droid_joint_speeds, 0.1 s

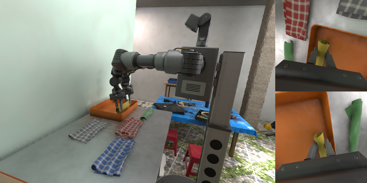R joints 91 -2 -125 53 -72 32 47, 576 -111 73, -24 -4 -97, -96 -15 24, 24. L joints 91 1 -117 64 -70 25 72, 548 72 75, -24 -4 -97, 96 14 -24, 24. Torso joints 745. Base. Camera -19 984 452, 41 -88 -21, -89 -44 8

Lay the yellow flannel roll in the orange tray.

[-0.04, -0.02, -0.02, -0.05, 0.03, 0.00, -0.01, 0.80, -0.05, -0.02, -0.03, -0.08, 0.03, -0.01, -0.01, 0.80, 0.000, 0.000, 0.000, 0.00]
